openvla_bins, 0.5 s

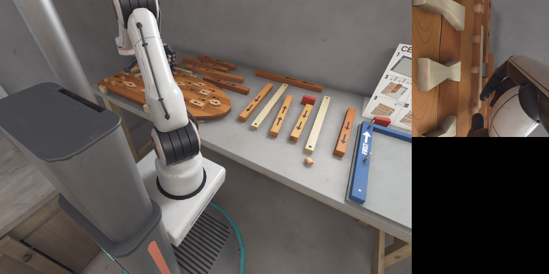R -167 -352 1096, 73 46 50, -6 -68 73, 15, tips 24 41 155, 25 92 156, 9 62 105, -14 57 94, -30 56 85. Base. Camera 1409, -1 -73 -69

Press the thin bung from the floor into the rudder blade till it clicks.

128 133 133 128 128 128 27 128 128 128 128 128 128 128 128 128 128 128 128 128 128 128 128 128 128
